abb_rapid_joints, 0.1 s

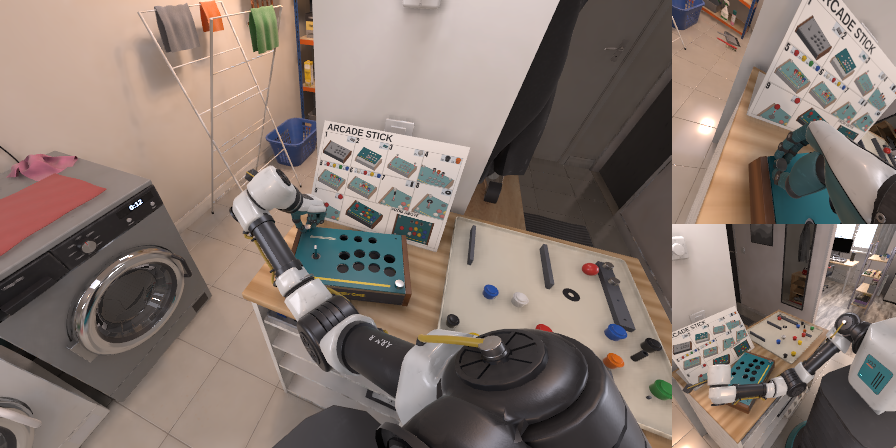R joints 39 1 75 -36 -102 68, 555 -338 76, 0 1 -100, 18 -98 -1, 13, tips 16 34 124, 24 61 125, 7 62 126, -10 41 57, -21 41 52. Torso joints 364. Base. Head -38 42. Camera 72 -54 611, 57 -46 -69, -61 -79 2
MoveAbsJ [38.9,0.9,75.4,-35.9,-101.8,68.3], vmax, fine, tool0;
g_MoveTo 12.7;
Set_thumb [15.7,33.6,124.0];
Set_index [24.4,60.6,125.3];
Set_middle [6.7,62.1,125.5];
Set_ring [-9.6,41.1,57.5];
Set_little [-21.5,41.3,52.0];
Set_torso [364.1];
Set_base [0.0,0.0,0.0];
Set_head [-37.9,42.0];

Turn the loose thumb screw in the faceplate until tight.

MoveAbsJ [41.8,0.2,69.8,-38.4,-105.7,77.5], vmax, fine, tool0;
g_MoveTo 0.0;
Set_thumb [15.7,35.1,123.5];
Set_index [23.8,60.1,124.8];
Set_middle [6.6,61.1,125.0];
Set_ring [-9.7,41.2,57.3];
Set_little [-21.1,41.3,51.8];
Set_base [-0.2,0.1,0.0];
